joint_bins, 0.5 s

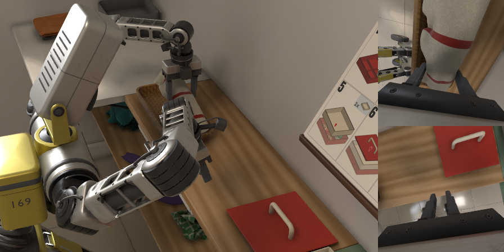R joints 145 37 -119 124 -70 70 -103, 377 -124 130, 34 0 -94, 0 -100 0, 24. L joints 128 49 -118 91 -66 92 -53, 464 280 116, 0 -1 -100, 100 2 0, 68. Torso joints 231. Base. Camera -79 -1199 1045, 30 78 -55, 94 -35 1

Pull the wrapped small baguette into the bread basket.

128 128 128 128 128 128 128 55 131 153 126 126 115 138 107 153 128 128 128 128
